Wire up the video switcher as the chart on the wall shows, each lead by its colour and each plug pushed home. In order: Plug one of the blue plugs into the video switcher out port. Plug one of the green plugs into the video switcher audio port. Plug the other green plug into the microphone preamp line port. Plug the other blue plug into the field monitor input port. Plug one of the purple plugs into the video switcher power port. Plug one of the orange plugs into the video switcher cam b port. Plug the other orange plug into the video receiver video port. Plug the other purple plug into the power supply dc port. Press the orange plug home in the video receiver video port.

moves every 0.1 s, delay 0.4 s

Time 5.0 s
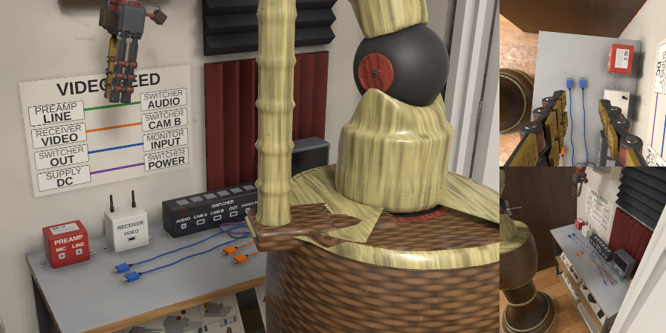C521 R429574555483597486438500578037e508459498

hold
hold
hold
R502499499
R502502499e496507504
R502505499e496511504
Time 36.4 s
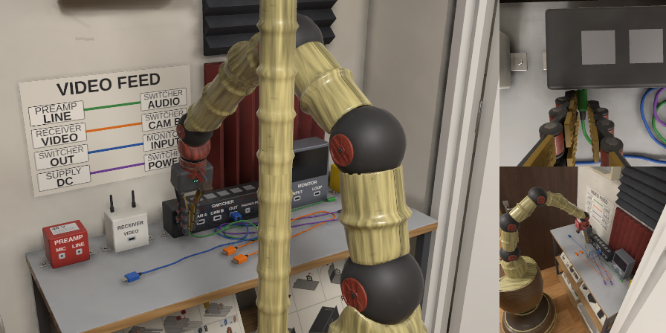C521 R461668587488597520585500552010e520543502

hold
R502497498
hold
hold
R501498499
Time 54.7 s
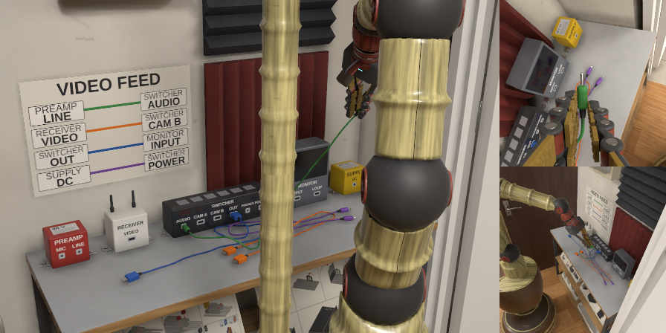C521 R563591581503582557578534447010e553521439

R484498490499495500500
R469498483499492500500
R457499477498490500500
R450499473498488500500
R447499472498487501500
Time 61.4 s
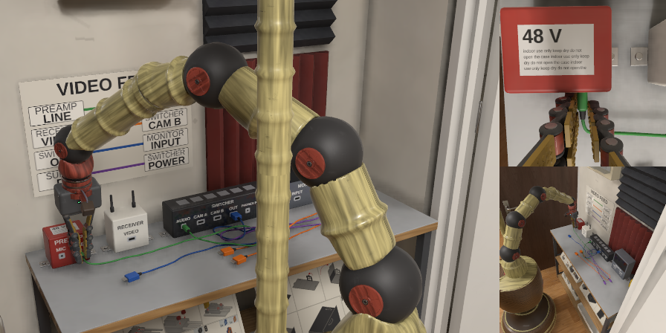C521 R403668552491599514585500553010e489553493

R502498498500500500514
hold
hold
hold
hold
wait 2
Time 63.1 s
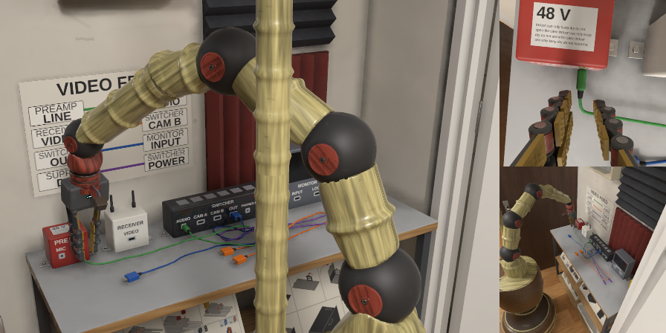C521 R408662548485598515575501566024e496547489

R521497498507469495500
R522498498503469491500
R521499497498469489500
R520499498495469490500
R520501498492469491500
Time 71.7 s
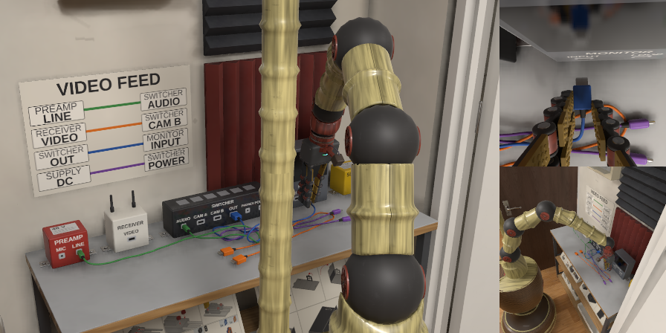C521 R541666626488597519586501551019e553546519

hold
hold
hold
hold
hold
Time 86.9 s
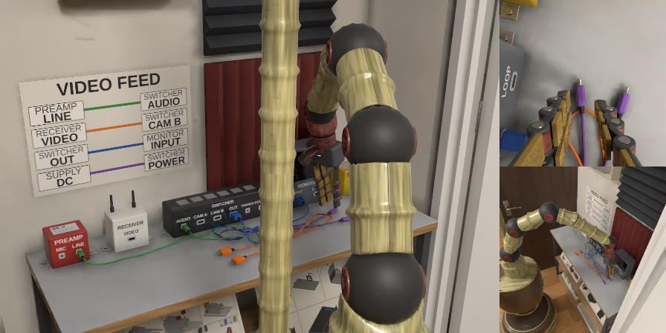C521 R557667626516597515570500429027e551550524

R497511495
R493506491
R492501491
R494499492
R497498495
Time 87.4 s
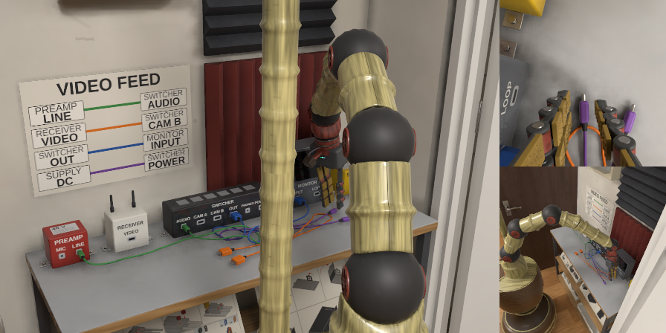C521 R559671630515597516573500431027e552553527

R499499497
R500499498
hold
hold
hold
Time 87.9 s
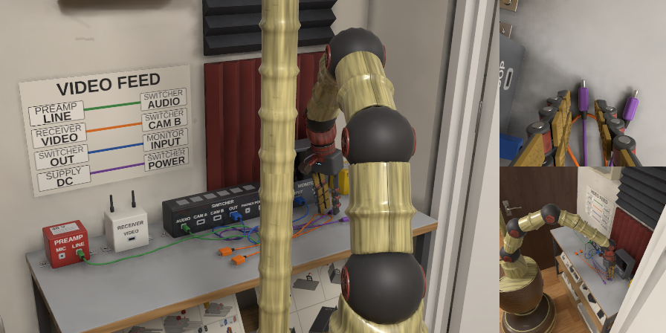C521 R556673627515597517573500431027e551552525

R500499499500499500500
hold
R500499499
R500500499
R500501499
R500502499
R500498499
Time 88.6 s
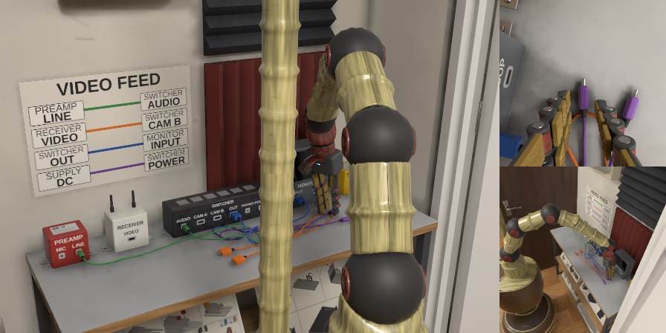C521 R556673627515597517573500432027e551552525

hold
hold
hold
hold
hold
hold
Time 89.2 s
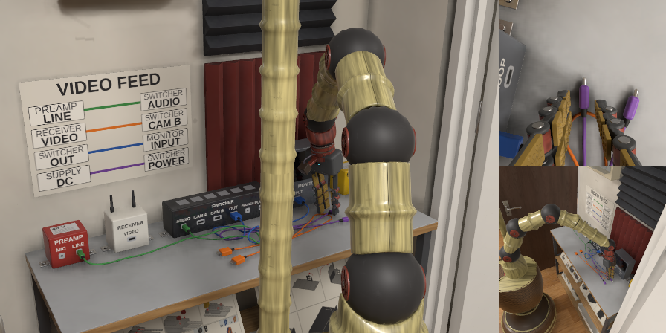C521 R556673627515597517573500432027e551552525

hold
hold
R500499498
R499499497500500500472
hold
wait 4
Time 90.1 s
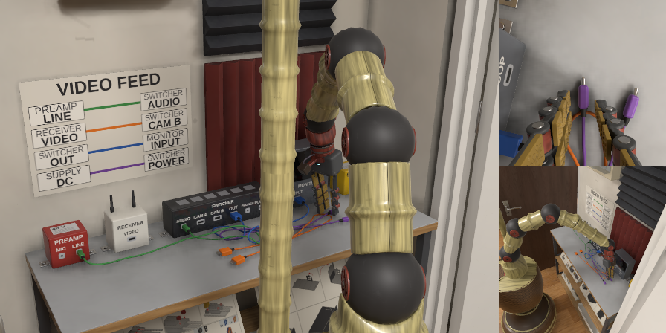C521 R555673626515597517573500432027e551551525

hold
R500498499
hold
hold
hold
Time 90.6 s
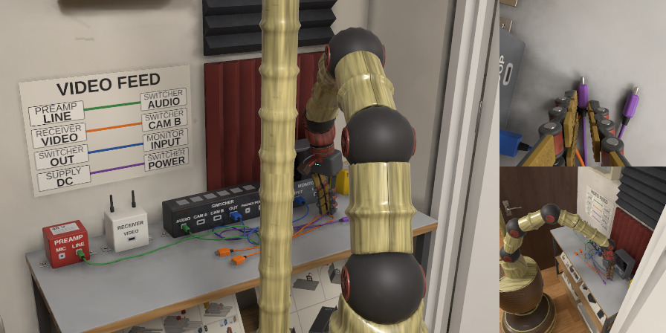C521 R555673626515597516573500432011e551552525

hold
R500497499
R500489499500499500500
R498480498501497500500
R490471493504490502500
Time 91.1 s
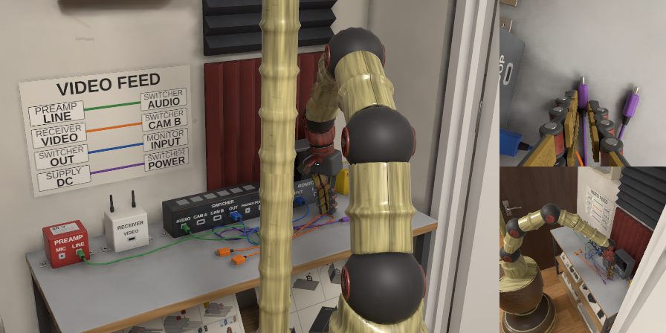C521 R555673626515597516573500432010e551551525

R482468488508481503500
R477474485514476503500
R474484484518474503500
R472491483516471499500
R470494482512470495500
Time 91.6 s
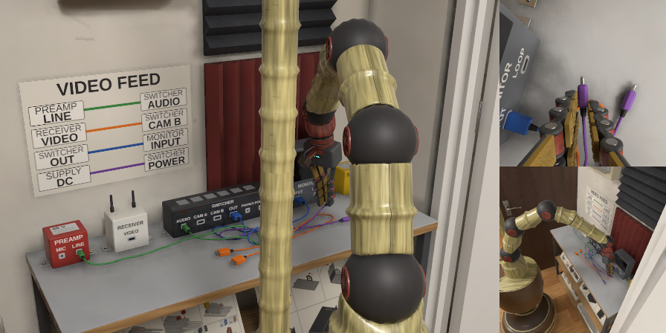C521 R552664625512597522580504440010e551547520

R469498481503470492500
R469500480494470490500
R469502482486471491500
R469505485483472492500
R470509490485473495500
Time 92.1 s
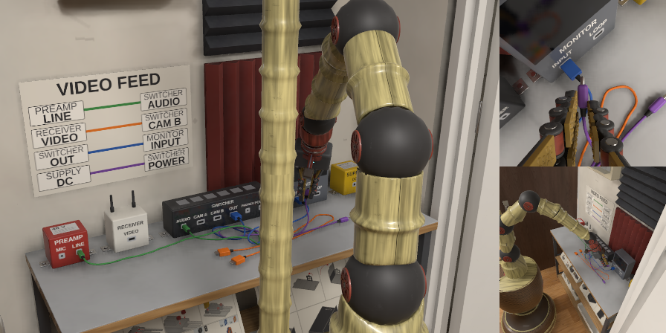C521 R537658616497588548599509490010e550536500

R471512494490476498500
R477514501495484500500
R485514506499492500500
R493509506500497501500
R498504503500499501500
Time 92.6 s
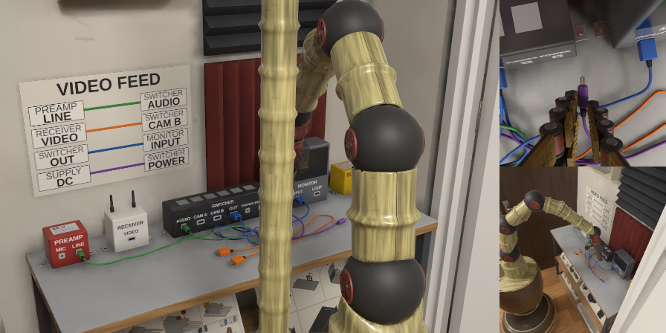C521 R520661609491597524591499541010e545537505

R500499501
hold
hold
hold
hold
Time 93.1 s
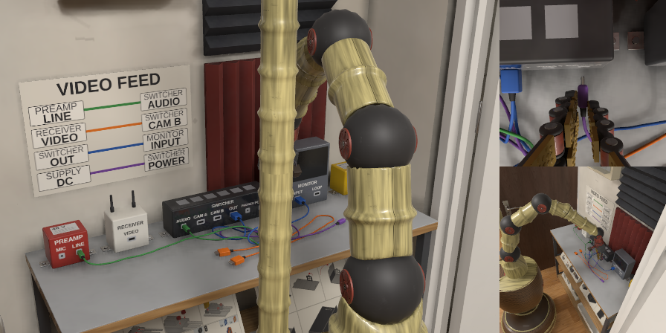C521 R514667611488597520586500552010e542542512

hold
R502499500
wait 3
R501498500
R501497502501499500500
R500497503
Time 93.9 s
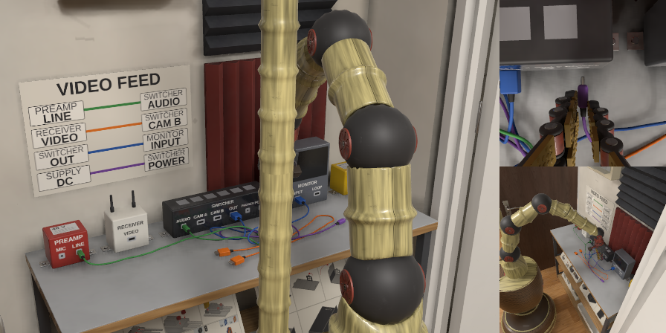C521 R514667611488597520586500551010e542542512

R499498504
R498498504
R498498504
R498497504
R498498504501500501500
R498498505
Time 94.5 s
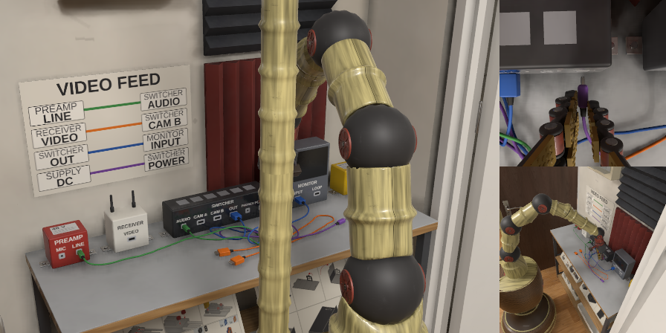C521 R514667613488597520585499552010e541543513

R497498506
R496498507
R496498508
R495498510
R495498509
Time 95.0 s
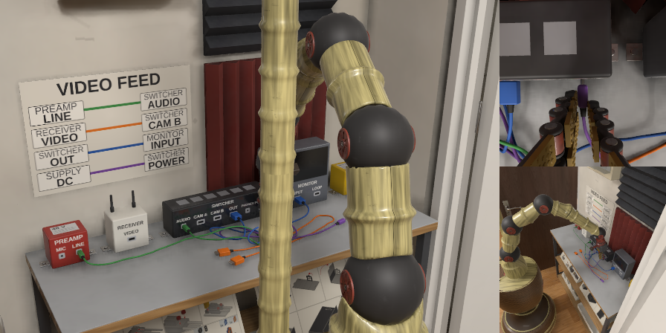C521 R513667615488597520585500552010e541544515

R495498510
R493498512
R500499500501500501500
R501498499502500501500
hold
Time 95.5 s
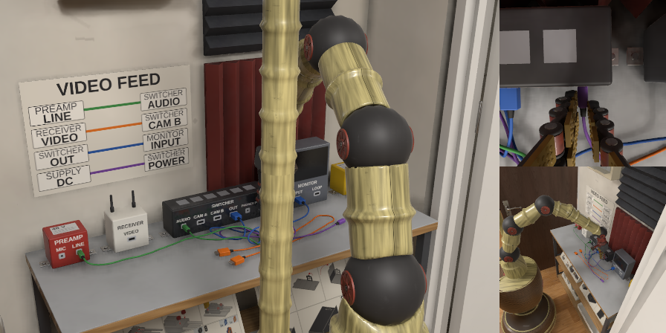C521 R512667616488598519585500552010e540546517

hold
hold
hold
R501497499502500501500
R502497498
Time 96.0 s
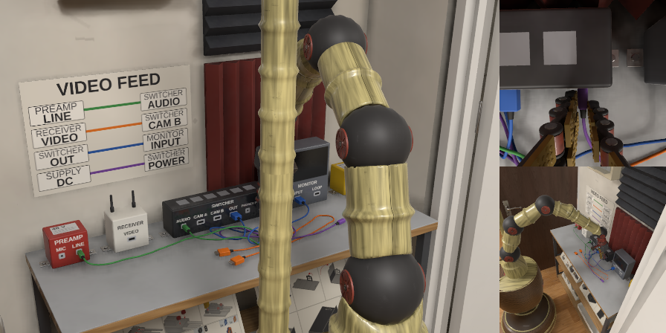C521 R512667616488597519585500552010e540545516

hold
R502497498
hold
hold
R501498499
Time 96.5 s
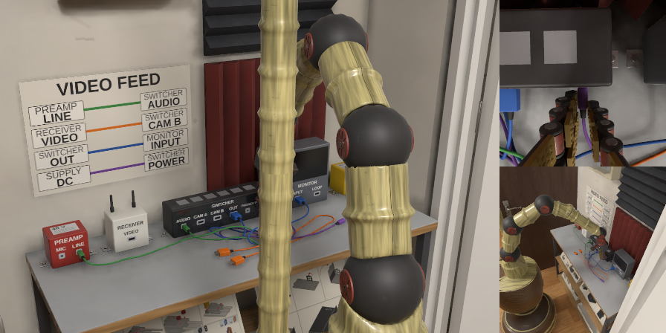C521 R512667616487597521585500552010e541544515

hold
hold
hold
hold
hold
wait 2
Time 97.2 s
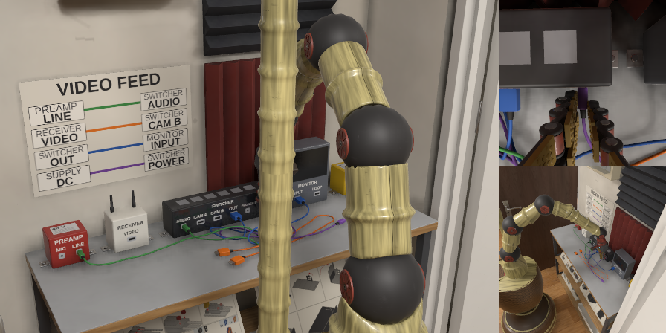C521 R512667616487597521585500552010e541544515

R501498499500500500514
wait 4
R501499500
R502497498
R504491493500499500500
R505483485501496499500
R500479473504487498500
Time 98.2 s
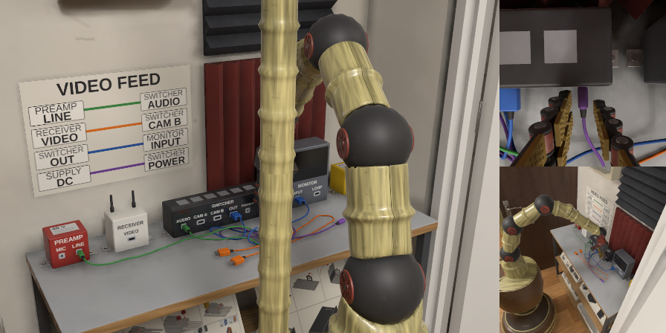C521 R512667616487597521585500552024e541544515

R493480465509478497512
R487486465516475496500
R485492467520474494500
R482495467517472493500
R480496468510471492500
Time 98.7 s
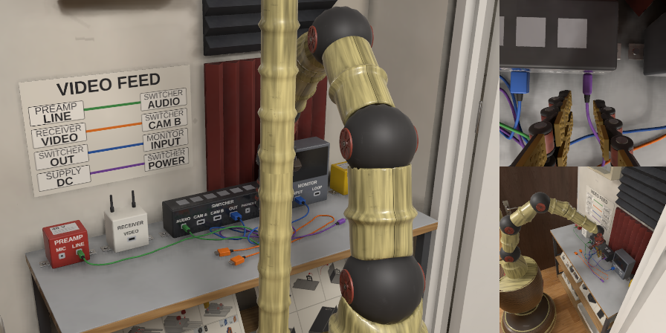C521 R512662610487597522580497560024e542539508

R481499469498471491500
R483501471488472491500
R484500473482473494500
R484502473479474496500
R484504473481473498500
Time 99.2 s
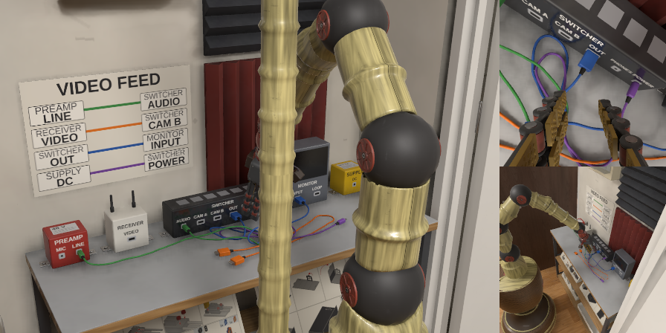C521 R503658592482589542540468586036e542531486

R485507474485474500500
R488511478491480502500
R492514484496486502500
R497511491
R500506497499498501500
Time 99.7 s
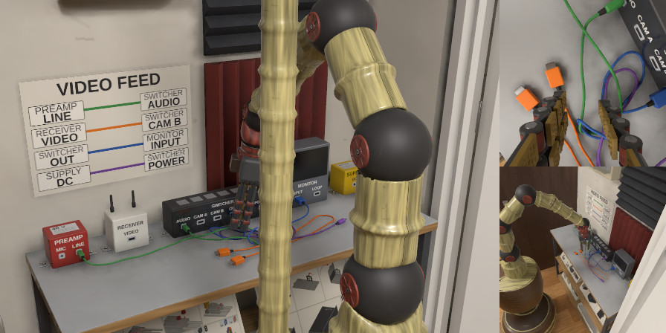C521 R493660578481598505489492599036e538533493

hold
hold
hold
hold
R501500500
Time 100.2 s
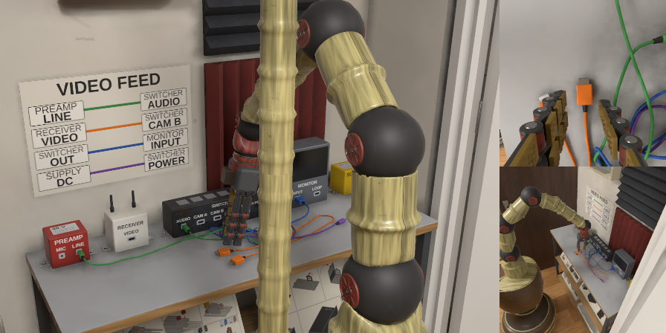C521 R489666571479598493467500594036e536536498

R501502501
R501503501500499500500
R501503501
R501503501
R501504500
R501504500
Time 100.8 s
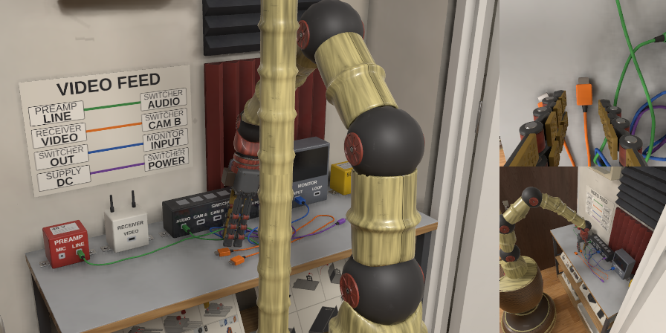C521 R489667571479598493467500594036e535537499

R501504500
R501503500
R501504499
R501503499
R501503499
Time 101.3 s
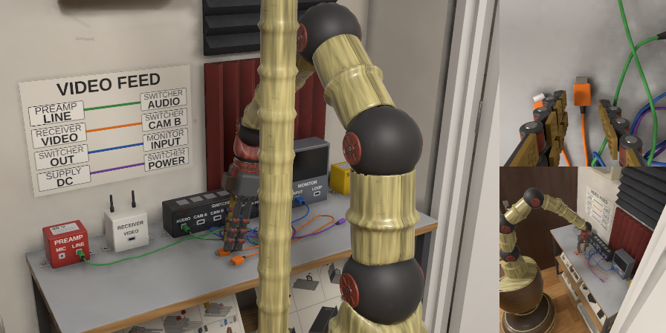C521 R489670572479598492466500594036e535538501

R501502499
R502502499
R501501499
R501502499
hold
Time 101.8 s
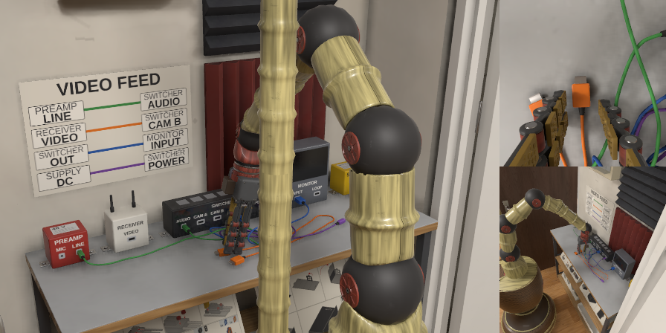C521 R489673572479598492466500594036e534540502

R501498499
hold
hold
hold
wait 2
R501499500500500500464
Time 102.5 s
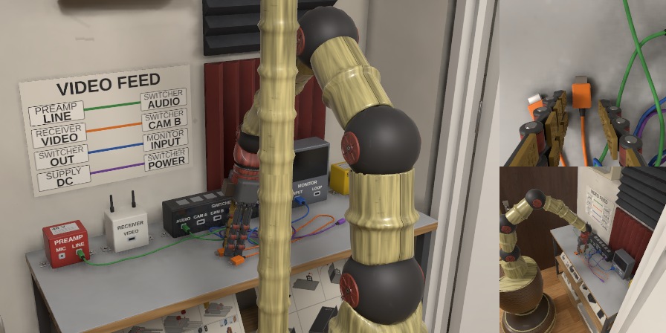C521 R489674572479598492466500594036e534540502

hold
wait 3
R501498499
hold
hold
hold
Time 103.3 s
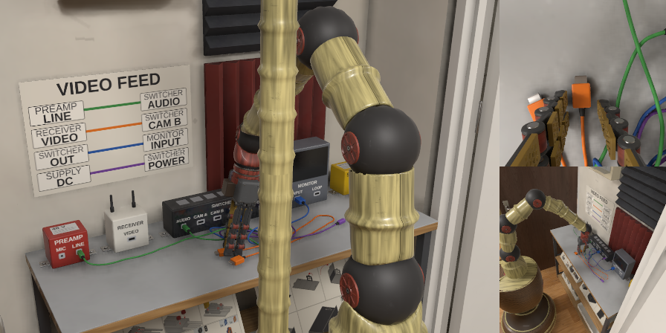C521 R489674572479598492466500594030e534540503

hold
hold
hold
hold
R501491500
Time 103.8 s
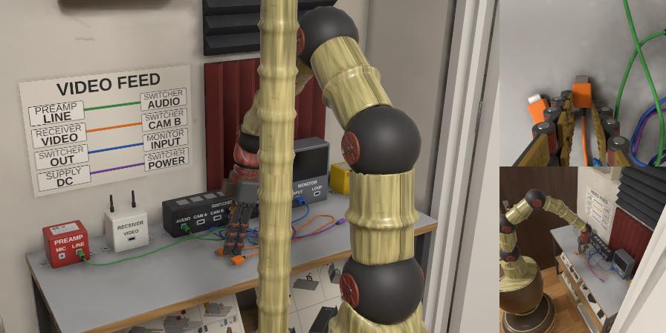C521 R489674572479598492466500594020e534540502

R501482500501502500500
R501472503505509500500
R501467506510517500500
R500470509512524500500
R500480511512529502500
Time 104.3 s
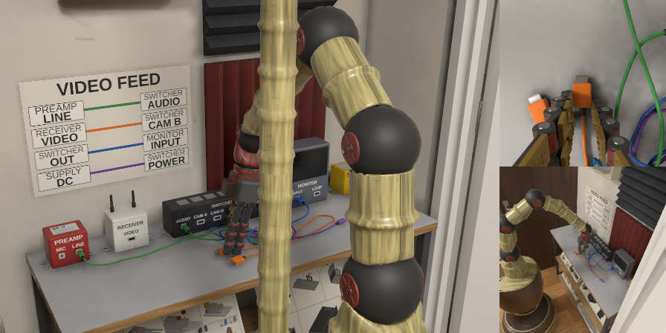C521 R489673572479598492466500594019e534540502

R500489513508532504500
R501493513504533506500
R501496513500534506500
R501499513497534506500
R500502515494533506500
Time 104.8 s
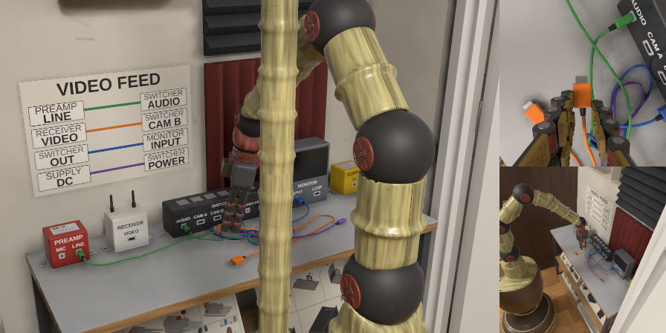C521 R489660576480597515500484599019e538532488

R499505516491533505500
R497509519491530503500
R495513520492526501500
R493516517496517500500
R493515514499509500500
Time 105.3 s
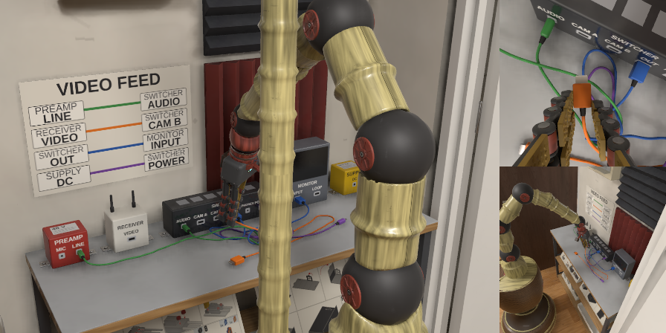C521 R489659583483595525559489580019e537532489

R495509509
R498503504
R500499501501500501500
R501499499
hold
